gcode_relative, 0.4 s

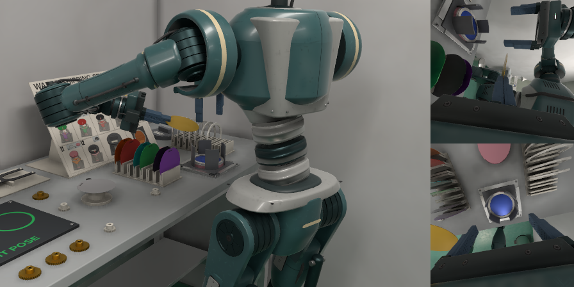R 390 -103 173, -2 -2 -100, 35 -94 1, 110. L 365 76 184, -53 -81 -25, -30 -10 95, 0. Base. Camera -782 848 533, 74 -61 -29, -63 -77 4

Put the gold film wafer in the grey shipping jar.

T1 G91 G1 X0.1 Y0.8 Z22.4 A0.4 B-1.0 C0.0 S109.9
T2 G91 G1 X12.9 Y-29.0 Z-8.8 A-5.1 B13.7 C-0.7 S0.0
